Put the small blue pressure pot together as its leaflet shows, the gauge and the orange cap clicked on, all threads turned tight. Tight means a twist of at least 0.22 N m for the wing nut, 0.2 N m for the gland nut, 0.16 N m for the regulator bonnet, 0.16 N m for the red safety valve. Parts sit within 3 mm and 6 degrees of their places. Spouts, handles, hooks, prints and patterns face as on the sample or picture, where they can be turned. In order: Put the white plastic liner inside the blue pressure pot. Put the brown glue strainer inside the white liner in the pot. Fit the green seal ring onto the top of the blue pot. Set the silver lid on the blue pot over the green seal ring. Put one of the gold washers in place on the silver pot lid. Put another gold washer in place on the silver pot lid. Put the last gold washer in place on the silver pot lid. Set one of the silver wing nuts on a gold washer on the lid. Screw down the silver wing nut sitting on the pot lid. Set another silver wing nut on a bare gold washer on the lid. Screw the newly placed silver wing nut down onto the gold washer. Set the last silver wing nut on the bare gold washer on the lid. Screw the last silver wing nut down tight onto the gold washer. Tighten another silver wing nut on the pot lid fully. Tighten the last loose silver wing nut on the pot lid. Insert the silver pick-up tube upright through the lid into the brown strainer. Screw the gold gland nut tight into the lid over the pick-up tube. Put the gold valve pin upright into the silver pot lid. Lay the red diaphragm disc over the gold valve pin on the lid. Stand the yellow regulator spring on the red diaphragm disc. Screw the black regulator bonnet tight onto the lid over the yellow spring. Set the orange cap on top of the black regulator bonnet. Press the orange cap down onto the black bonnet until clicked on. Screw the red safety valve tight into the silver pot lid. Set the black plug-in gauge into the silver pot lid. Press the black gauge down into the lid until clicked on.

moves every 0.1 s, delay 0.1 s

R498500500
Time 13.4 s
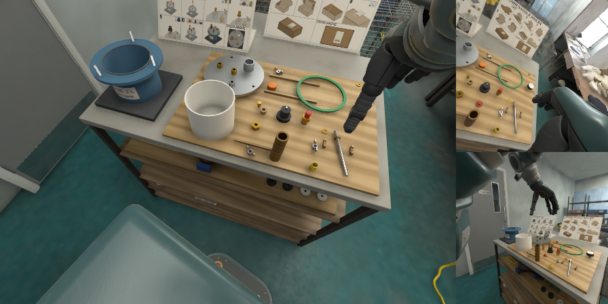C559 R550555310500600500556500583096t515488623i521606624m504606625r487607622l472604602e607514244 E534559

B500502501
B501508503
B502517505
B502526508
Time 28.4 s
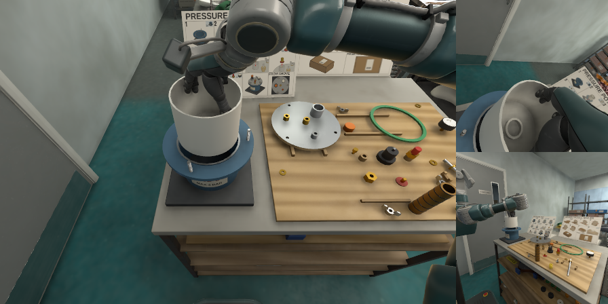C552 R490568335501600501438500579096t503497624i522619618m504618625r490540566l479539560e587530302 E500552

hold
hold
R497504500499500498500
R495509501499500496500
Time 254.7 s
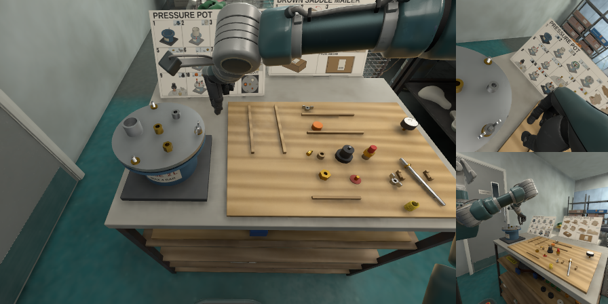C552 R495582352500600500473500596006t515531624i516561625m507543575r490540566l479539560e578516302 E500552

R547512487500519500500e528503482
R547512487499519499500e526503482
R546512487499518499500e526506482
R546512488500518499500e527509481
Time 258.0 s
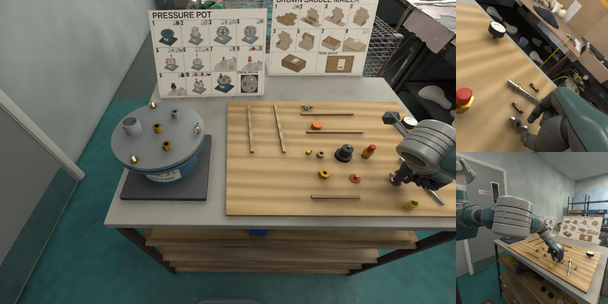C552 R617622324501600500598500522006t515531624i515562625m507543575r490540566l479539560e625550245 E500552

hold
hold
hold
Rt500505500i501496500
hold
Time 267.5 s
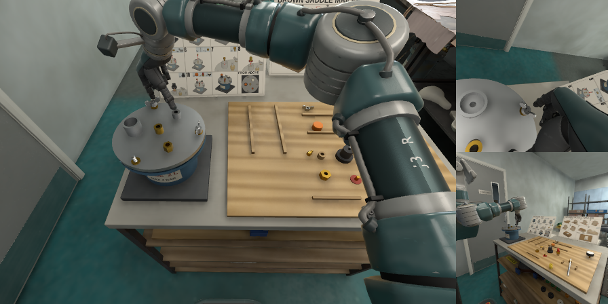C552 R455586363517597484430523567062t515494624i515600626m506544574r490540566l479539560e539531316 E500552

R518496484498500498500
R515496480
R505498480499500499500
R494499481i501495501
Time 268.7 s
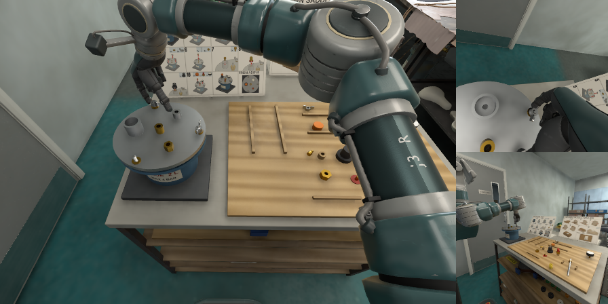C552 R455584360520596481430528566061t515494624i519598626m506544574r490540566l479539560e538530316 E500552

R520500495i499504499
R515500487i498500500
R507500481i497494502
R496500480i496488504
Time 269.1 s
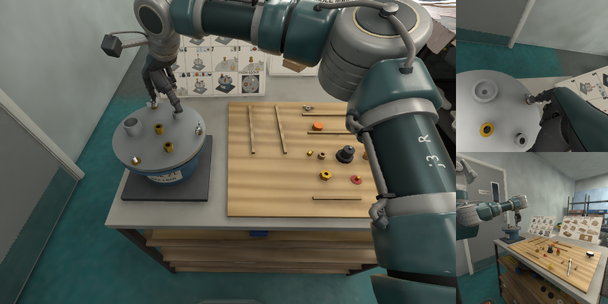C552 R461585357520596481430527567069t515495625i515614620m506544574r490540566l479539560e545529315 E500552

R487500481i499483506
R480500488i504481507
R476501494i506481506
R481504503i506482505
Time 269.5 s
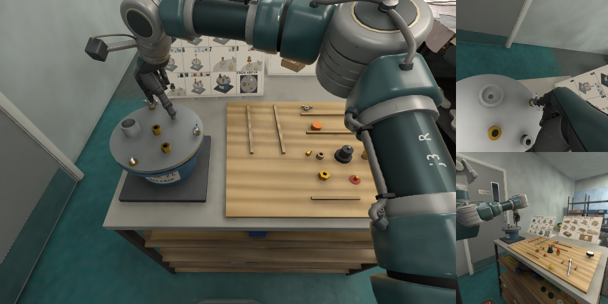C552 R454583355519597482432526569063t515495625i511601624m506544574r490540566l479539560e539528315 E500552

R489506509i506486503
R500507511i507494501
R510507509i506501500e502505502
R517507502i504506500
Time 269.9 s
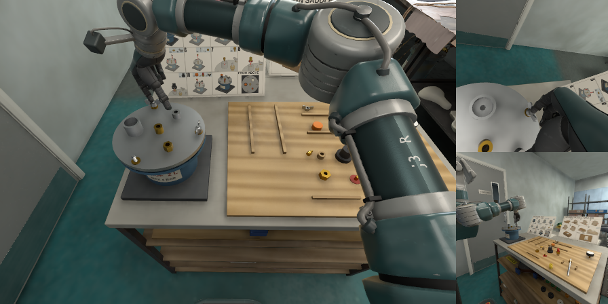C552 R455583361519597482430526567055t515494625i518587627m506544574r490540566l479539560e538530317 E500552

R520507495i501508499
R516507487i500507499
R509508482i499503499
R497507480i499497501
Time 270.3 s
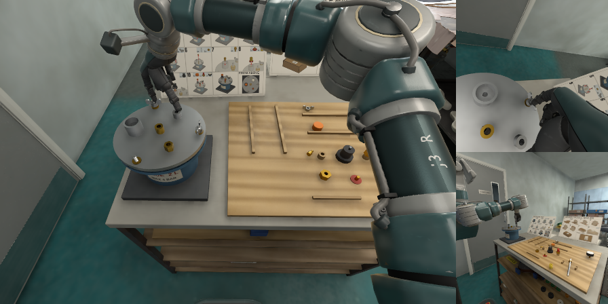C552 R460583358518597483430525567064t515494624i520604624m506544574r490540566l479539560e544529316 E500552

R488506482i499491503
R482506489i499488504
R480506498i501486504
R484507506i504489503
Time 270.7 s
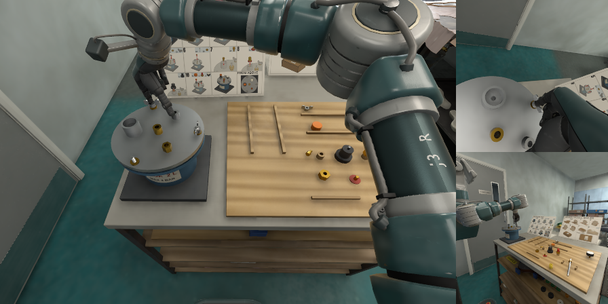C552 R455583355518597483431525568063t515495625i511601624m506544574r490540566l479539560e542528316 E500552

R490507511i506494502
R500508511i506501501e492506501
R510508510i505508500
R517508503i503513498
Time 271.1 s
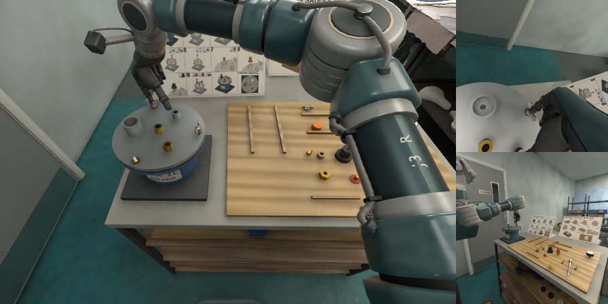C552 R455583361519597482430526567055t515494625i518585628m506544574r490540566l479539560e538530317 E500552

R520508496i501515497
R515509488i500514497
R508508482498501497500i499509498
R497508481i498503499
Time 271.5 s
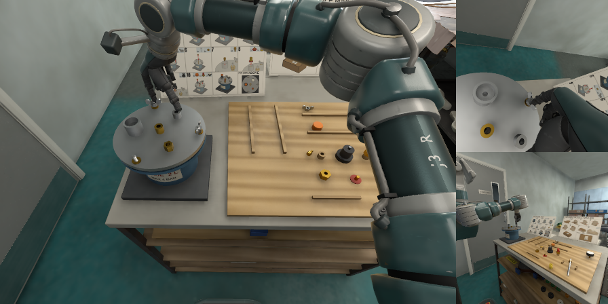C552 R460583357518597482430525567066t515494624i519608623m506544574r490540566l479539560e545529316 E500552

R487508483i498496501
R481507490i498492502
R481508499i500492502
R485508507i504495501
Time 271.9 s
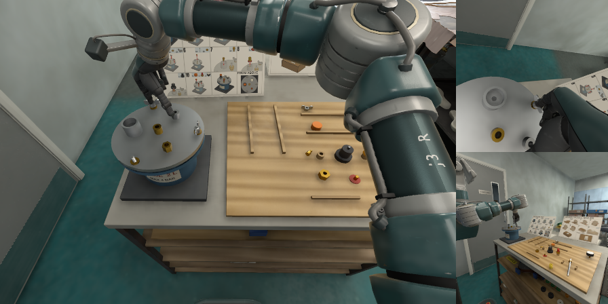C552 R455583355518597483431525568062t515495625i511600625m506544574r490540566l479539560e542529316 E500552

R490509511i505501499
R500509513i506507498e491507501
R508509511i505516496
R508508507i504522494
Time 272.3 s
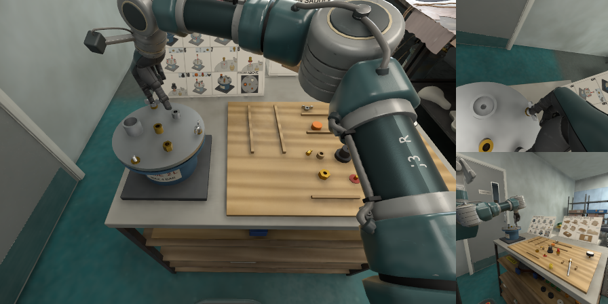C552 R454583361519597482430526567054t515494624i518584629m506544574r490540566l479539560e537530317 E500552

Ri501526492
Ri501520492
Ri498504498
R500498496i497494501
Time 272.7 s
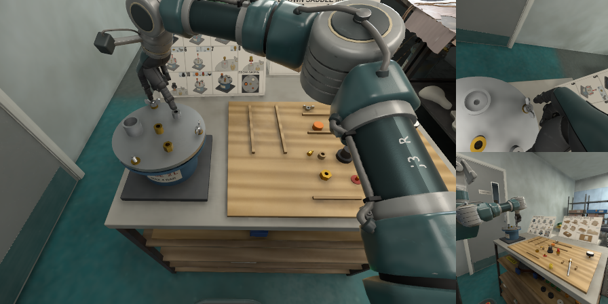C552 R456585361520596480431528566066t515494624i519609623m506544574r490540566l479539560e538531316 E500552

Ri497491503
R498500500
R493499503
R491496503
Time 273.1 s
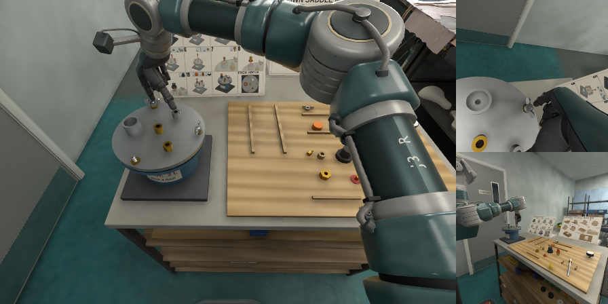C552 R455585362520596480431528566062t515495625i515600625m506544574r490540566l479539560e537531316 E500552

R493492501
R497488500e496502500
R499488499e499504500
R500492499e499504500
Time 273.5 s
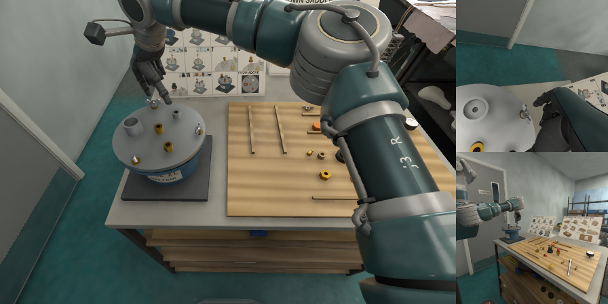C552 R453581363520596480431528566062t515495625i515600625m506544574r490540566l479539560e534531316 E500552

Re498502500
hold
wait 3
R500500498
hold
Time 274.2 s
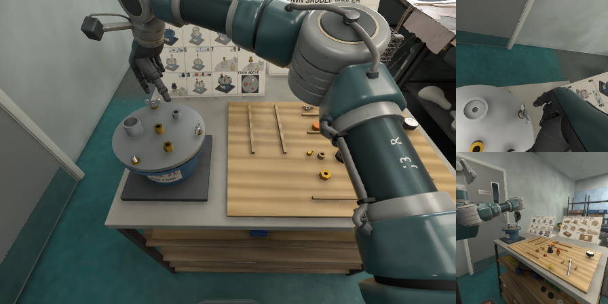C552 R453580363520596480431528566062t515495625i515600625m506544574r490540566l479539560e534532316 E500552

hold
hold
R505499497
R511498495
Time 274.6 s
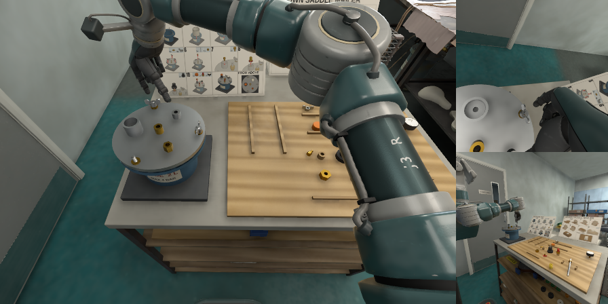C552 R454580362520596480431528566062t515495625i515600625m506544574r490540566l479539560e534531316 E500552

R512497495
R510498496
R505499497
R501499498
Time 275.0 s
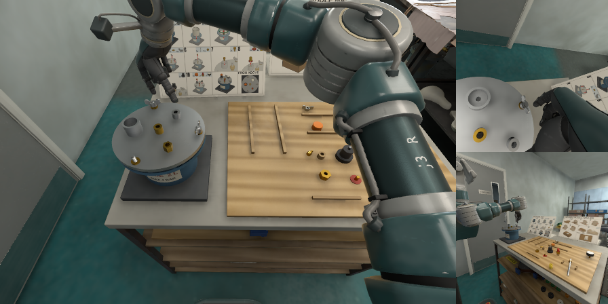C552 R458579361520596480431528566062t515495625i515600625m506544574r490540566l479539560e539531316 E500552

hold
hold
R499506499
R499511499
R500513499
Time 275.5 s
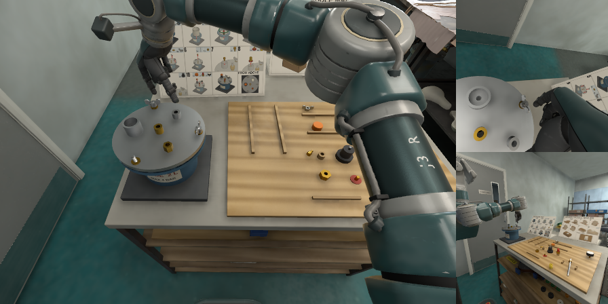C552 R458581361520596480431528566062t515495625i515600625m506544574r490540566l479539560e540532317 E500552

R500511499
R500506499
R499502498
R499500498
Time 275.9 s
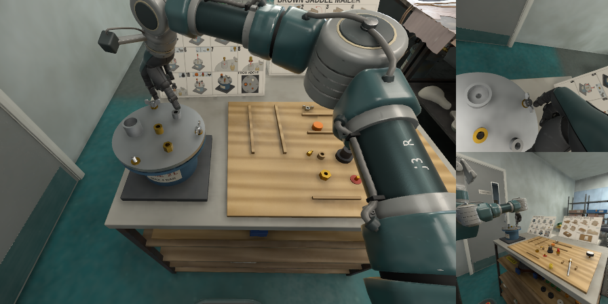C552 R458584361520596480431528566062t515495625i515600625m506544574r490540566l479539560e541534317 E500552

hold
R500499499
R503499496
R506500492
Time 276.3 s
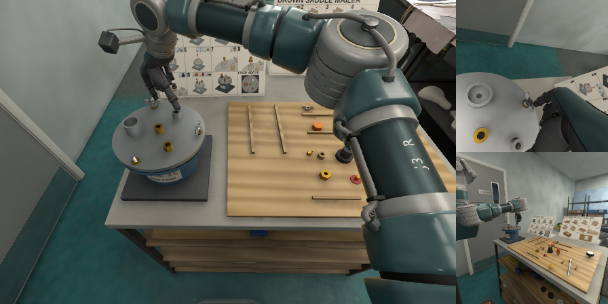C552 R459584360520596480431528566062t515495625i515600625m506544574r490540566l479539560e542534317 E500552

R506500488
R504500484
R497499482e503494499
R489499482i501495502
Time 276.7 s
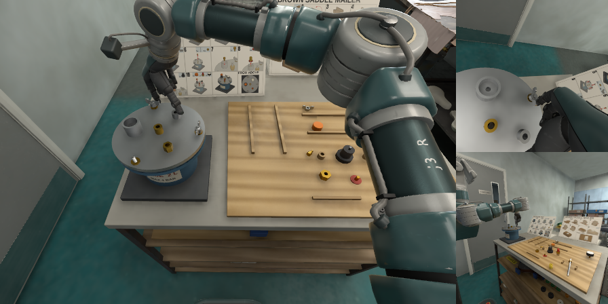C552 R461585356520596481431528567064t515495625i513603624m506544574r490540566l479539560e545533316 E500552

R481500487i503494502
R477501495i504496502
R481501507i504499501
R489501515i503502500
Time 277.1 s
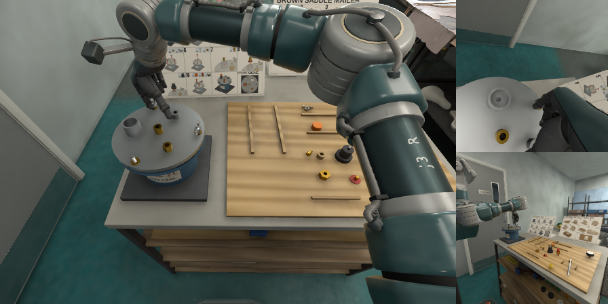C552 R454585354520596481431528567059t515494625i515593627m506544574r490540566l479539560e539532317 E500552

R500501517i502505499
R509500516i501508498
R516500509i499508498
R521500501i498506498
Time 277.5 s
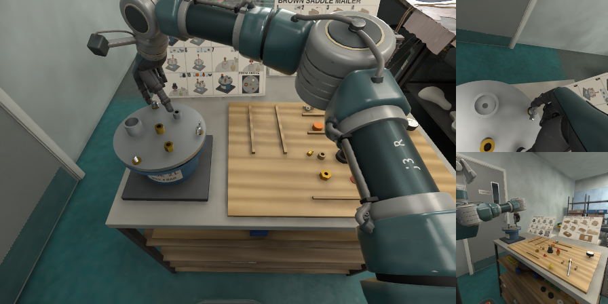C552 R456585360520596480430528566063t515494624i520601626m506544574r490540566l479539560e539534317 E500552

R518500491
R512500483i497496501e517494498
R502500479i497489503
R492499479i497483506
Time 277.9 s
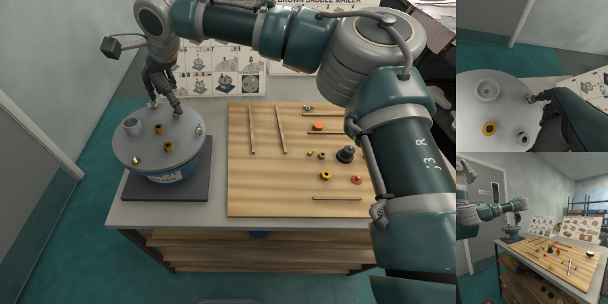C552 R460585356520596481431527567070t515495625i515615619m506544574r490540566l479539560e545533316 E500552

R484499484i501477508
R479499490i505474509
R482504500i506474508
R490506511i506477505
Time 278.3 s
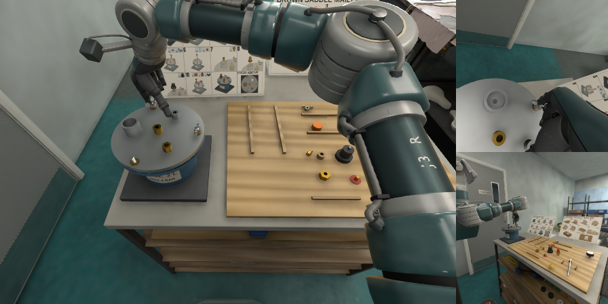C552 R453584354519596482431527567062t515495625i513599625m506544574r490540566l479539560e539532317 E500552

R501503516i504484503
R511501515i502492501
R519500508i500498500
R524501502i498502500e519497500
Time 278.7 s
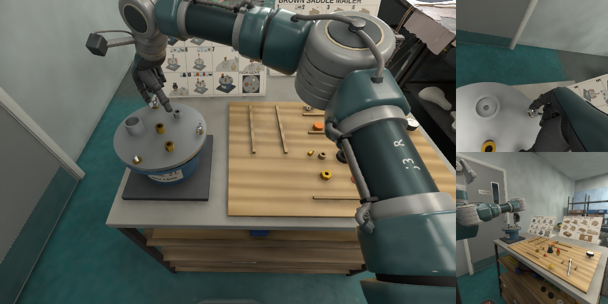C552 R454585359520596480430528565056t515494625i521588628m506544574r490540566l479539560e538534317 E500552

R523501495i495501499
R519502489i492497500
R509502486i489491501
R499502486i489489502
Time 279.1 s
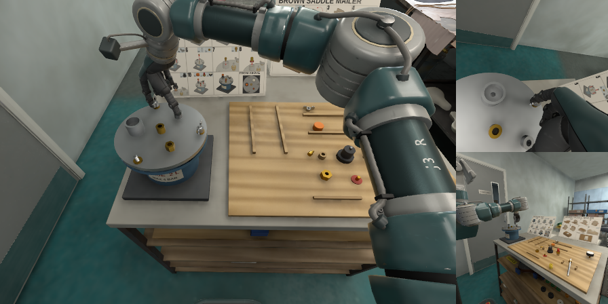C552 R459585355519596481429527565062t515494624i521599626m506544574r490540566l479539560e546533317 E500552

R488501492i491492501
R481500499i494496500
R483499508i499504499
R490500514i502507499
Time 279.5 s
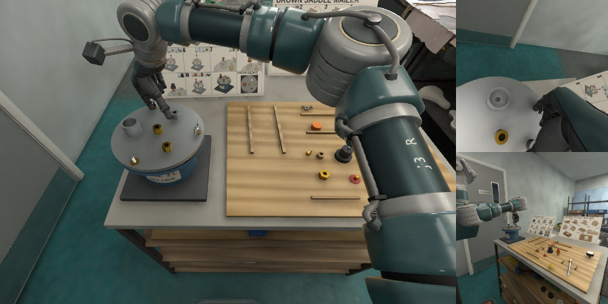C552 R453585354520596480430528566057t515494625i512590627m506544574r490540566l479539560e539533317 E500552

R502500517i503510499
R510500517i502510498
R509500509i500505498
Ri498504498
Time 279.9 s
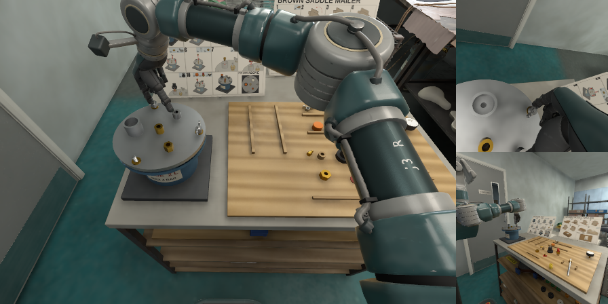C552 R455585360520596480430528566061t515494624i517599626m506544574r490540566l479539560e537534317 E500552

hold
Ri497504498
R501499500i497504497
R500499500i497504497
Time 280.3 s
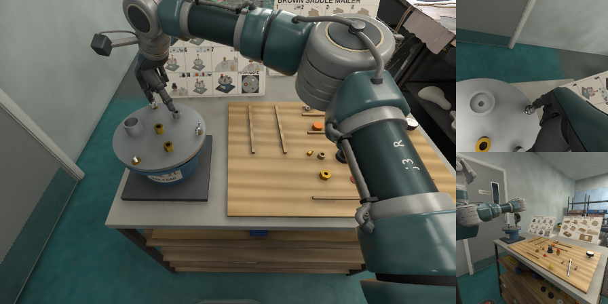C552 R455585360520596480430528566062t515494624i516599626m506544574r490540566l479539560e538535317 E500552

R501498500i497504497
R507498499i498505496
R514499498i498506496e513497500
R516499492i498505496e518495499
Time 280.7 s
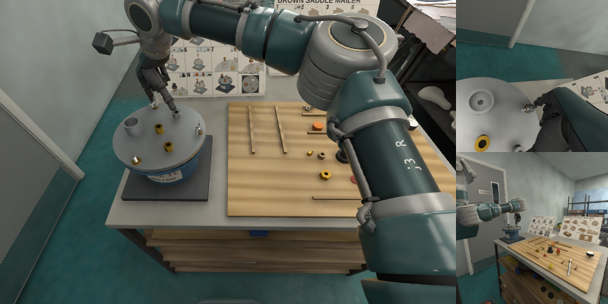C552 R457585360520596480430528566064t515494624i515603624m506544574r490540566l479539560e539534317 E500552

R513499485i498501499
R505499480i499497501
R494499480i500492504
R484500485i503489505
